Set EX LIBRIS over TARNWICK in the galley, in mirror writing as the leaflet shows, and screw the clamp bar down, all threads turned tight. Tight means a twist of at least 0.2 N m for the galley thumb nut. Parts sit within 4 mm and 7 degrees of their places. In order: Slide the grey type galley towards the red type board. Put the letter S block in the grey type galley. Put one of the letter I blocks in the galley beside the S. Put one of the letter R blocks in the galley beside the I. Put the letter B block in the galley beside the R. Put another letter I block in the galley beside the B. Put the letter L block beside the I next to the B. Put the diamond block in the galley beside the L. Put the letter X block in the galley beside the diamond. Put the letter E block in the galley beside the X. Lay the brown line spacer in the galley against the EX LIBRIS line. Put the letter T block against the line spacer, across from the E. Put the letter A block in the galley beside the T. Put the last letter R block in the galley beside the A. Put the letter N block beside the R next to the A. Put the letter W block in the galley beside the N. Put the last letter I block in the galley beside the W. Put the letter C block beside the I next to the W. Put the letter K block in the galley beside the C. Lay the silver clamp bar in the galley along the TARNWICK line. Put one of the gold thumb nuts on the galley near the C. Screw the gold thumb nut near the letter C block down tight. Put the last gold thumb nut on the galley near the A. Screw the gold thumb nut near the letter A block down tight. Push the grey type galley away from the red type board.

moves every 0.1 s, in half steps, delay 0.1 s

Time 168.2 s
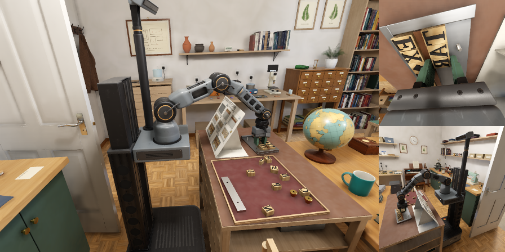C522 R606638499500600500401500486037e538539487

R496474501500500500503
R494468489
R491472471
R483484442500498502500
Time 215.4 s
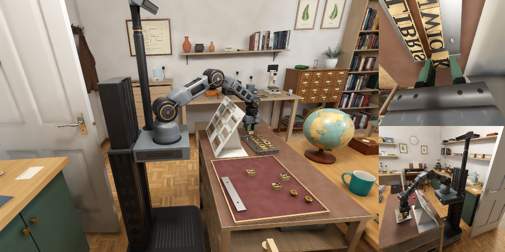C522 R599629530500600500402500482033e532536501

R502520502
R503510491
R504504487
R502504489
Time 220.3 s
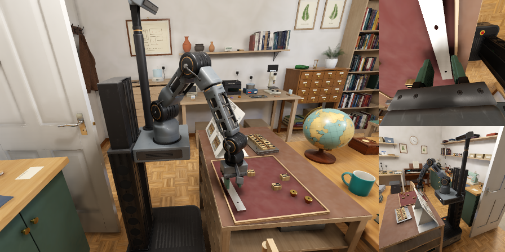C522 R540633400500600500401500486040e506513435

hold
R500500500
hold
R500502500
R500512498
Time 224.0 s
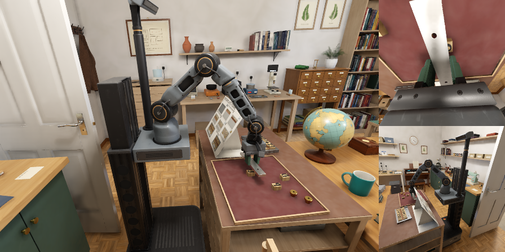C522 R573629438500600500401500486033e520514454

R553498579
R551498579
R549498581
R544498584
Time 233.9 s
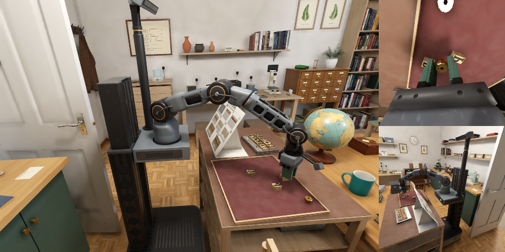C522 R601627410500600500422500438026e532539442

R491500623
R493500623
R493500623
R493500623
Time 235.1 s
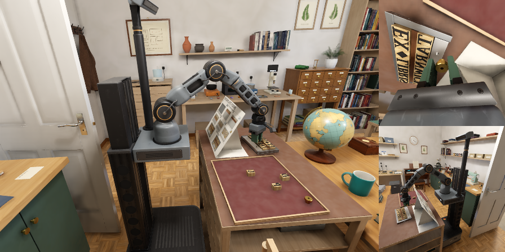C522 R595627495500600499422499438026e530524486

R494498604
R493500584502500500500
R496502561
R498508537
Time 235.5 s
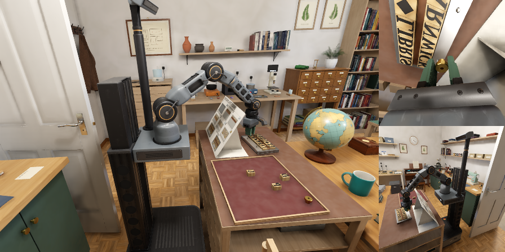C522 R594627515500600499422500437026e529526494

R499514518
R499516508
R500510502
hold
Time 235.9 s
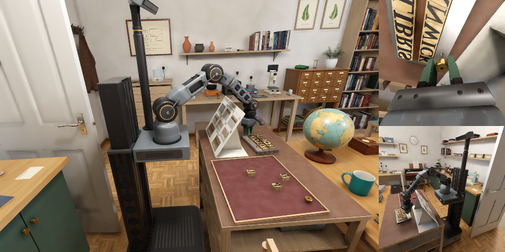C522 R593630520500600500422500438026e530528497

hold
hold
R500502500
R500508500
R502510500
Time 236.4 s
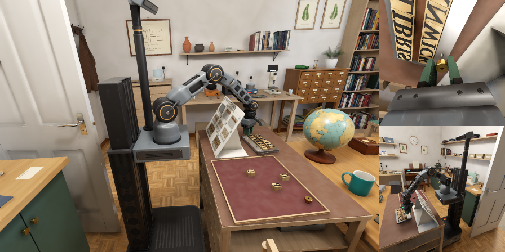C522 R593631520500600500422500438026e530529497

R502510498
R500510498
R500510500
R500510500
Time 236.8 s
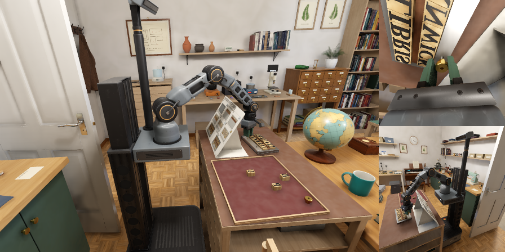C522 R594633520500600500422500438026e531530497

R500510500
R500508500
R500506500
hold
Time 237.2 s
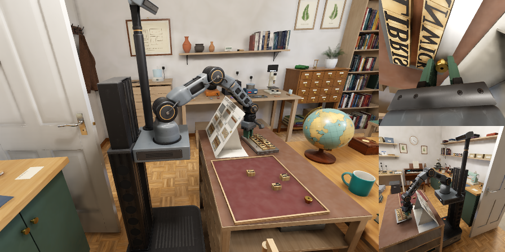C522 R594635520500600500422500438026e532532498

hold
R498500500500522500500
R498500500500548500500
R498500500500572500500
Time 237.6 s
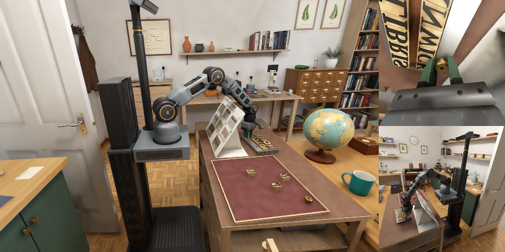C522 R594636520500600500415500448026e532532498

R500500500502592500500
R500500500502600500500
R500500500500602500500
R500500500500600500500
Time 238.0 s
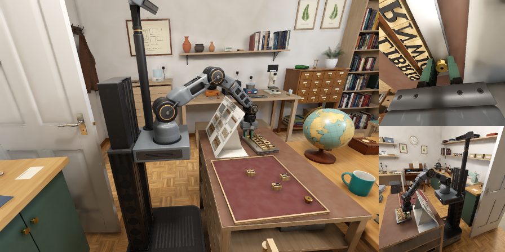C522 R594636520500600500400500505026e532532498

R500500500502598500500
R500500500502580500500
R500500500500558500500
R500500500500530500500
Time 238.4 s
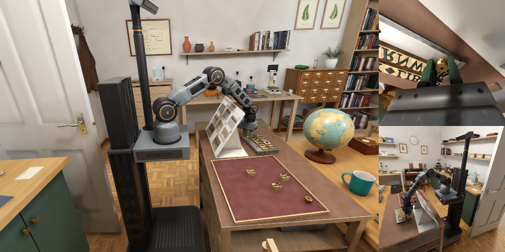C522 R594636520500600500431500573026e532532498

hold
hold
R500500500500500500510
R500500500500502500506
hold
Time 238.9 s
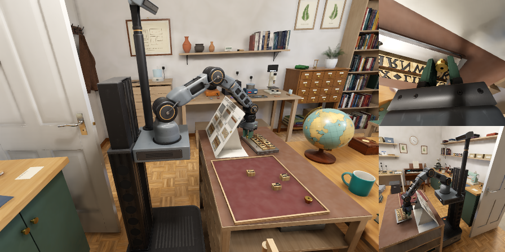C522 R594636520500600500438500578026e532532498

hold
hold
hold
R500500500500496500500
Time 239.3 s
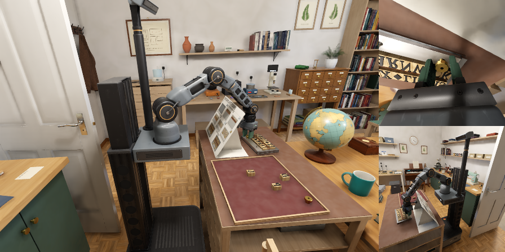C522 R594636520500600500438500579032e532532498

R500500500500480500500
R500500500500460500500
R500500500500436500500
R500500500500418500500
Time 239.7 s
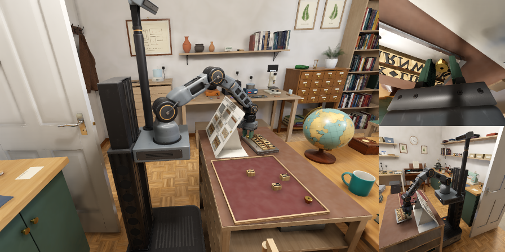C522 R594636520500600500422500563032e532532498

R500500500500412500500
R500500500500414500500
R500500500500428500500
R500500500500450500500
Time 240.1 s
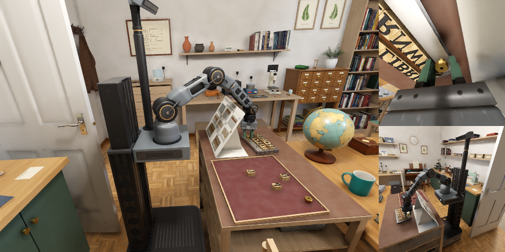C522 R594636520500600500400500509032e532532498

R496500499500474500500
R493498497
R497498482
R503500465
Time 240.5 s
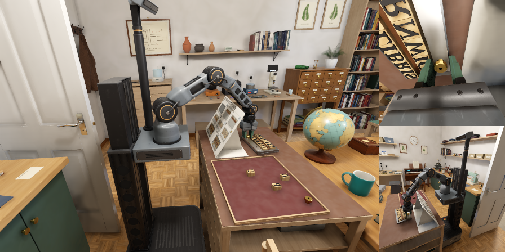C522 R593636520500600500401500485033e532531497

R510500472
R513500494
R507500521
R498500539
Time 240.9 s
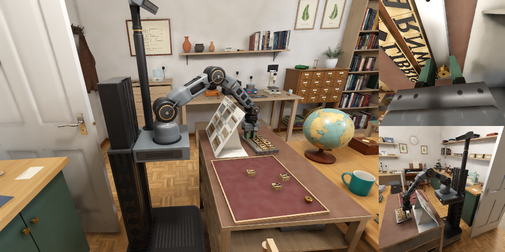C522 R595636516500600501401500485032e533532495

R495500545
R495500543
R490500526
R486500504
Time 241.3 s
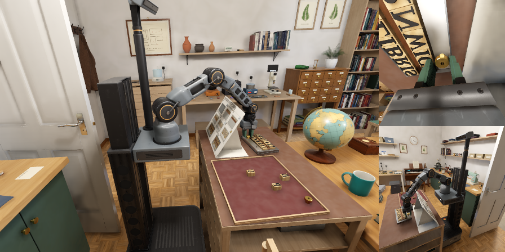C522 R594636524500600500401500486033e532533500

R491500479
R502498461
R505500453
R505500455
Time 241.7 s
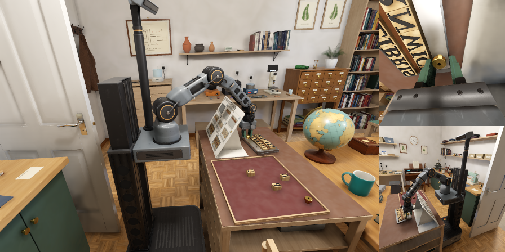C522 R593636521500600500401500485033e531531498

R510500474
R513500494
R507500519
R498500537
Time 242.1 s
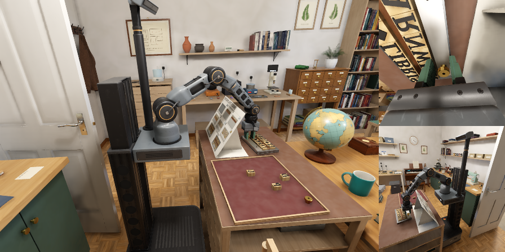C522 R595636516500600501401500486032e533532495

R495500545
R495500543
R490500526
R486500504
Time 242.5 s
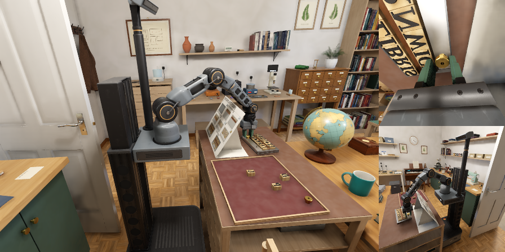C522 R594636525500600500401500486032e532533500

R491500481
R502498463
R505500453
R505500455
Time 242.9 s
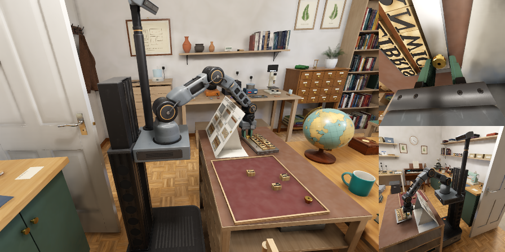C522 R593636522500600500401500485033e531531498

R510500472
R513500494
R507500519
R498500539
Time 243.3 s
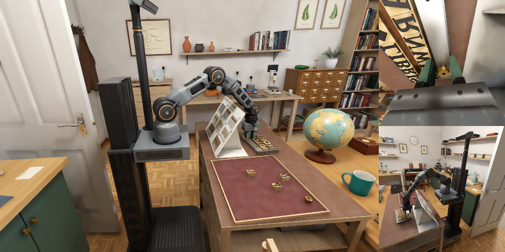C522 R595636516500600501401500486032e533532495

R495500547
R495500543
R490500526
R486500504
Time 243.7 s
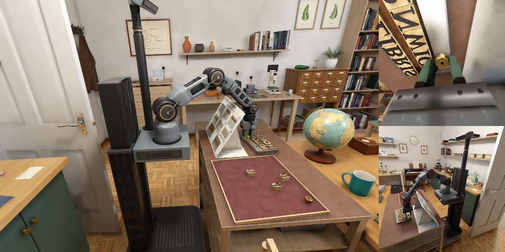C522 R594636525500600500401500486032e532533500

R491500479
R502498461
R503500453
R505500455
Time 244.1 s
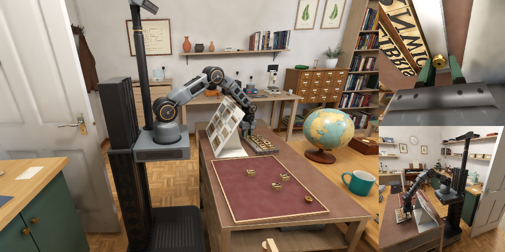C522 R593636521500600500401500485033e531531498

R510500472
R513500494
R507500521
R498500539
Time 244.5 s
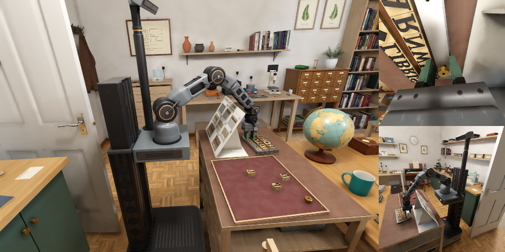C522 R595636516500600501401500486032e533532495

R495498545
R495500541
R490500526
R487500506
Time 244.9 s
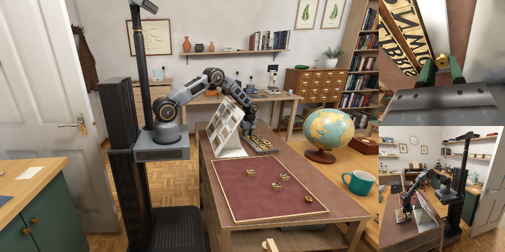C522 R594636525500600500401500486032e532533500

R491500481
R502498461
R505500453
R505500455
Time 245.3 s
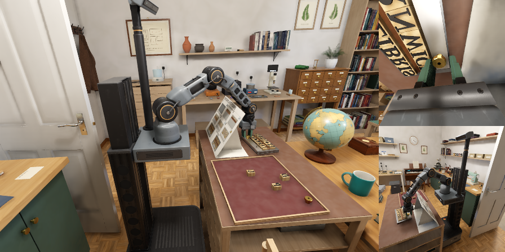C522 R593636520500600501401500485033e532531497

R510500472
R513500494
R507500519
R498500539
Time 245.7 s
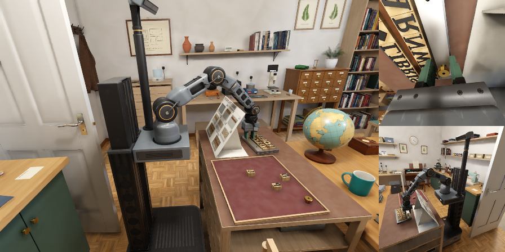C522 R595636516500600501401500486032e533532495

R495498547
R495498543
R490500526
R486500504
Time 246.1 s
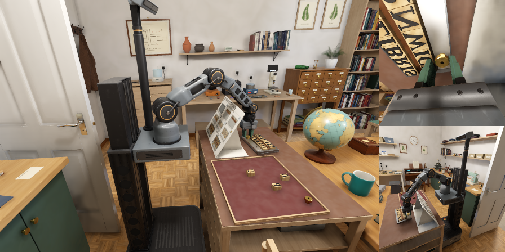C522 R594636524500600500401500486033e532533500

R491500479
R500498464
R501500471
hold
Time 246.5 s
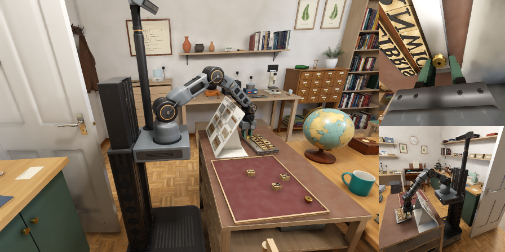C522 R593636522500600501401500485033e531531498

hold
hold
R499500480
R502500463
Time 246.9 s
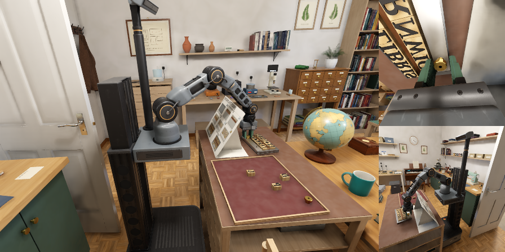C522 R593636520500600501401500486033e532531498

R510500472
R513500492
R507500519
R500500536
